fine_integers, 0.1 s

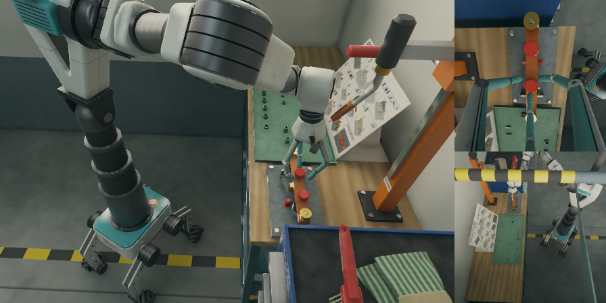R 180 -643 905, -3 -8 -100, 2 100 -8, 42, tips 0 -27 199, 23 13 200, -24 14 199. Base. Camera -421 -735 1583, 60 34 -72, 51 -86 2
17955,-64295,90482,-352,-31134,1303,4156,0,-2710,19932,2347,1331,19981,-2362,1400,19915,0,0,0

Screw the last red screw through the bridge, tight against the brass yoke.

17961,-64304,90460,9766,-29314,1019,4213,0,-2754,19938,2373,1338,19989,-2374,1400,19908,-2,-2,-2
